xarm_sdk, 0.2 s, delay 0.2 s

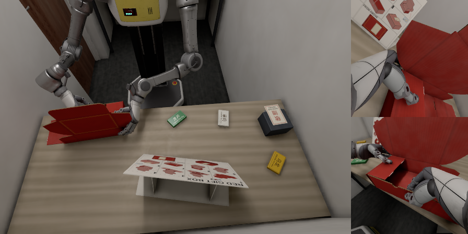R 526 -304 62, -19 53 -83, 97 22 -9, 0, tips 18 46 132, 22 60 134, 5 59 133, -11 57 130. L 653 -149 88, 28 -89 -36, -90 -38 23, 85, tips 10 2 133, 25 -102 135, 7 -97 135, -11 -98 131. Base. Camera 1085 110 899, -48 4 -88, 9 100 -1
right.set_servo_cartesian([525.5, -303.9, 61.7, -173.9, -33.8, 99.1])
right.set_gripper_position(0)
right.move_thumb(18.0, 46.2, 131.8)
right.move_index(22.3, 59.6, 133.8)
right.move_middle(5.2, 58.8, 133.3)
right.move_ring(-11.0, 57.3, 130.3)
left.set_servo_cartesian([652.7, -148.7, 88.0, 147.7, -64.5, -37.7])
left.set_gripper_position(701)
left.move_thumb(10.1, 2.1, 132.6)
left.move_index(24.7, -101.7, 134.8)
left.move_middle(6.8, -97.5, 135.0)
left.move_ring(-11.3, -97.8, 131.4)
base.move(0.0, 0.0, 0.0)

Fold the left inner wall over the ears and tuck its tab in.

right.set_servo_cartesian([526.0, -303.4, 60.8, -173.6, -33.9, 98.9])
right.move_thumb(18.1, 80.3, 110.8)
right.move_index(21.4, 39.7, 124.4)
right.move_middle(5.3, 50.2, 129.1)
right.move_ring(-10.9, 53.3, 128.3)
left.set_servo_cartesian([648.0, -135.8, 77.5, 145.8, -61.0, -22.4])
left.set_gripper_position(345)
left.move_thumb(12.0, -28.2, 132.9)
left.move_index(24.4, -84.6, 135.6)
left.move_middle(6.8, -90.0, 135.0)
left.move_ring(-11.3, -92.8, 131.4)
base.move(0.0, 0.1, 0.0)
